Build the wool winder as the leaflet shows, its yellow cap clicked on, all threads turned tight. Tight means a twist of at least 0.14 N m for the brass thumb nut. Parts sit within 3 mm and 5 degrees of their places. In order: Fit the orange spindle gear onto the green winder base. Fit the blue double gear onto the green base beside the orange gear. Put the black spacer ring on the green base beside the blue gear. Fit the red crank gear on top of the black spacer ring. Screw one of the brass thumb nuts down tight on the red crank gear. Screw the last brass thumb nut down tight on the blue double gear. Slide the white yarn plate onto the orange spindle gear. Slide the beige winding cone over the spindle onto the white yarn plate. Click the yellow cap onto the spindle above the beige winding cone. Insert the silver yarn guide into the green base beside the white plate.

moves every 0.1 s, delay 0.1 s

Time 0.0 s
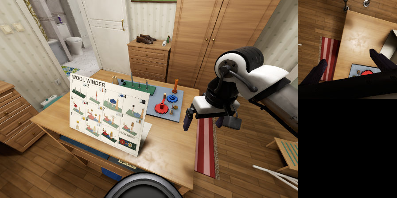C543 R548589307501600500401501487110e586559230 E494543

hold
E492501
E470504
E438508
E405512
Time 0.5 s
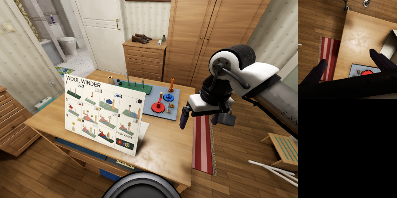C544 R539589311501600500403501477110e586559238 E488544

E377516
E359518
E352519
E357518
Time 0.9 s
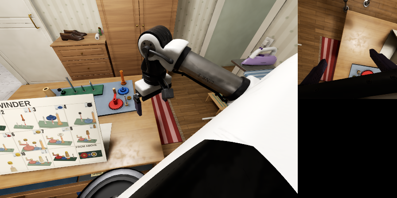C548 R490587319501600501430501429110e568557282 E455548

E374516
E401513
E436508
hold
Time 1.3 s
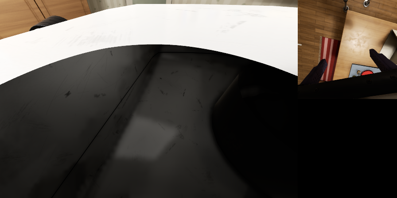C551 R451586304500600501470501404110e538556307 E428551

hold
hold
hold
hold
hold
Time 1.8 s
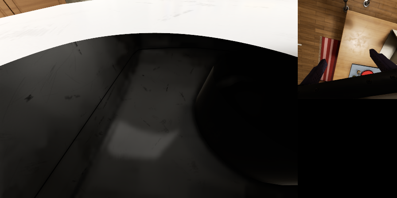C551 R448586301500600501475501403110e534556308 E425552

hold
E510499
E532497
E562494
E595491
E622488
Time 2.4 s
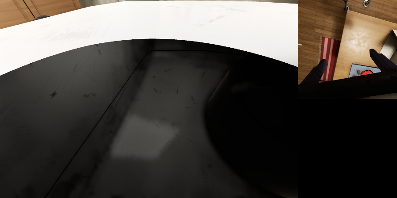C551 R460586309500600501460501408110e546556302 E435551

E642486
E651484
E650485
E638486
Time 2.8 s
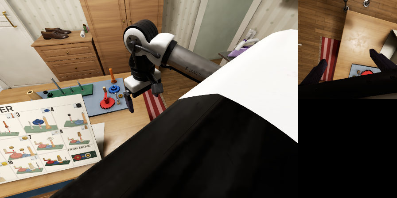C547 R512588319501600500415501447110e579557265 E469547

E617488
E586491
E551495
hold
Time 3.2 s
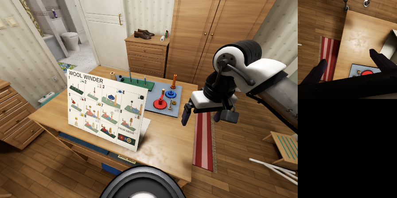C544 R552589304501600500400501493110e586558225 E497544

hold
hold
hold
hold
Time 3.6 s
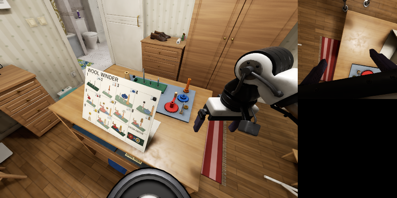C544 R556589302501600500400501498110e586558221 E500544

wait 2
B500500496
B500499490
B500498482
B499497475
B499496467
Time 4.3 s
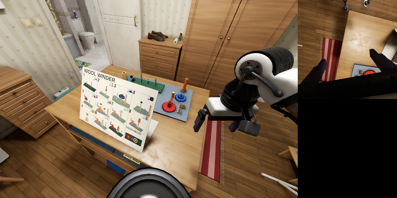C544 R556589302501600500400501498110e586558220 E500544

B499495461
B499495454
B499494448
B499493443
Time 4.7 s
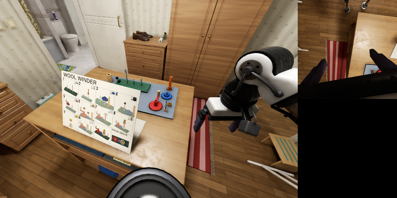C544 R556589302501600500400501498110e587558219 E500544

B498493438
B498492433
B498492429
B498492426
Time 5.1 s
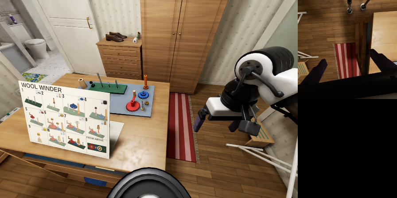C544 R556589302501600500400501498110e587558218 E500544

B498491423
B498491421
B498491419
B498491418
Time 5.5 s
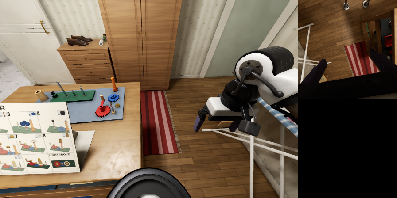C544 R556589302501600500400501498110e587558218 E500544

B498490419
B498491420
B497491421
B497491423
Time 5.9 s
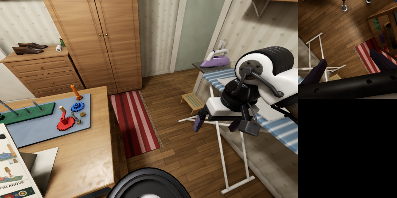C544 R556589302501600500400501498110e587558218 E500544

B498491426
B499492429
B499493433
B498493437
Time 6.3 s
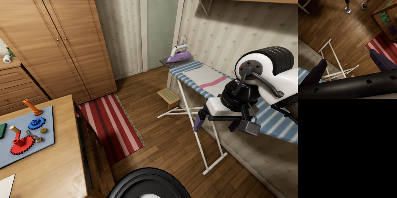C544 R556589302501600500400501498110e587558218 E500544

B498493443
B499494448
B499495454
B499496461
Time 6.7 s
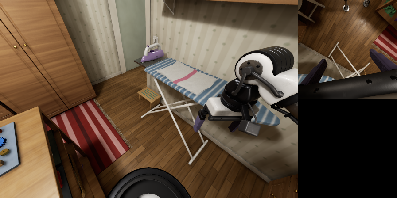C544 R556589302501600500400501498110e586558219 E500544

B499496468
B500497475
B500498482
B500499490
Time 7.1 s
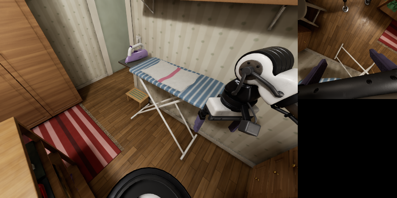C544 R556589302501600500400501498110e586558220 E500544

hold
hold
hold
B501499501
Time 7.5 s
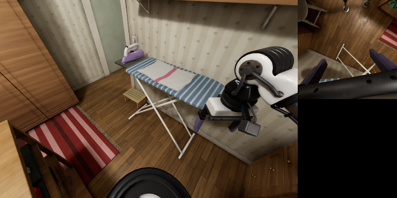C544 R556589302501600500400501498110e586558221 E500544

B503497506
B506495513
B510493519
B513491525
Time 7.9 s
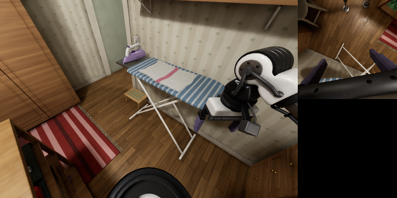C544 R556589302501600500400501498110e586558222 E500544

B515488531
B518486537
B521484543
B524482548
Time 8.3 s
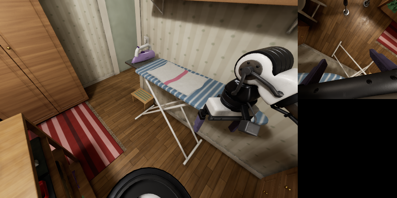C544 R556589302501600500400501498110e586558224 E500544

B526481553
B529479557
B531478561
B533477565
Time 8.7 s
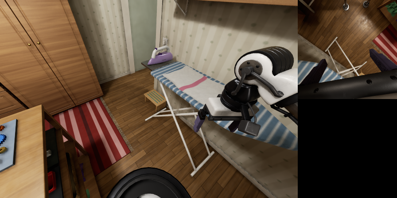C544 R556589302501600500400501498110e586558225 E500544

B535475569
B537474573
B538473576
B540473578
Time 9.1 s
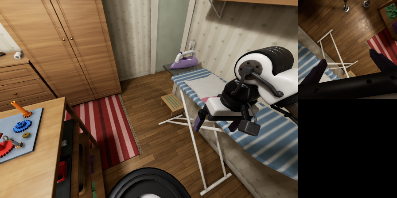C544 R556589302501600500400501498110e586558225 E500544

B541472580
B541472581
B542471582
B542471583
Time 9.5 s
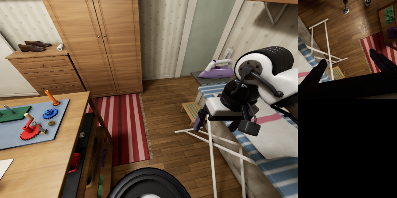C544 R556589302501600500400501498110e586558226 E500544

B542471583
B542471582
B542471581
B541472581
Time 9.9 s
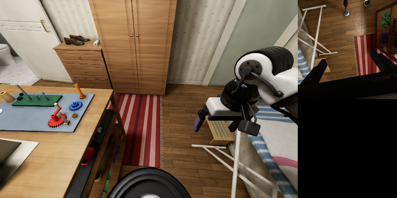C544 R556589302501600500400501498110e586558225 E500544

B540473579
B539473576
B537474573
B535475571
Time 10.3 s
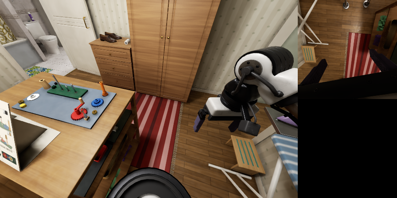C544 R556589302501600500400501498110e586558225 E500544

B534476568
B532477563
B530478559
B527480555
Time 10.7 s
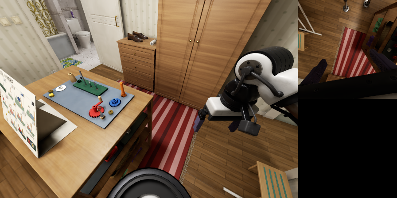C544 R556589302501600500400501498110e586558224 E500544

B524482550
B522484544
B520486539
B517488533
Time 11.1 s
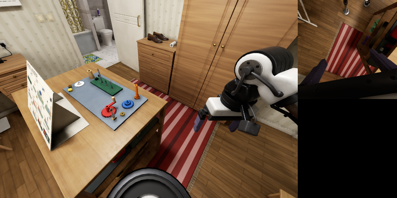C544 R556589302501600500400501498110e586558223 E500544

B513489528
B510491522
B507494516
B505497509
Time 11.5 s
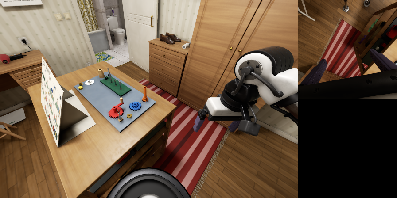C544 R556589302501600500400501498110e586558221 E500544

hold
B502497500
B505494500
B510489501
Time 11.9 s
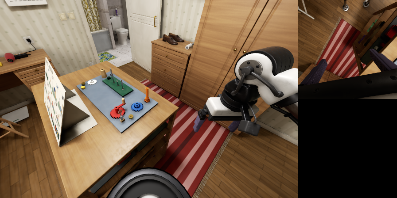C544 R556589302501600500400501498110e587558221 E500544

B514485501
B518481501
B522478501
B525474501
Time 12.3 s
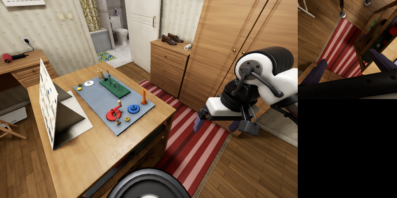C544 R556589302501600500400501498110e587558222 E500544

B527471502
B530468502
B533465502
B536462502
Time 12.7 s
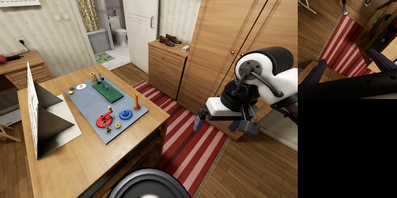C544 R556589302501600500400501498110e588558223 E500544

B537460502
B539459502
B540458503
B541457503
